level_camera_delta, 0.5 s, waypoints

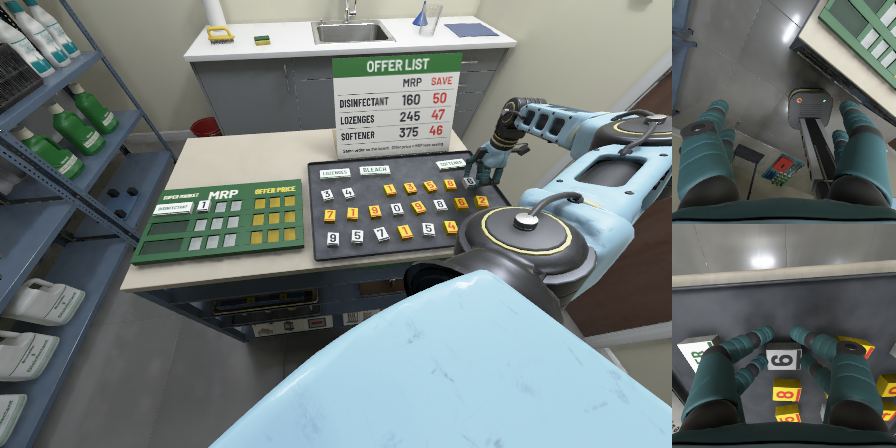R 448 503 530, 0 100 0, 7 0 -100, 15, tips 19 -17 128, 19 14 127, -19 25 131, -19 -25 131. L -479 251 73, 0 100 0, 77 0 64, 112, tips 19 66 131, 19 -66 131, -19 -66 131, -19 66 131. Base. Head -40 54. Camera 528, 0 81 58, 100 0 0

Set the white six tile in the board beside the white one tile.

R439453492500500500520t500492502i500512503m500500501r500500501 L500500500 B500500500
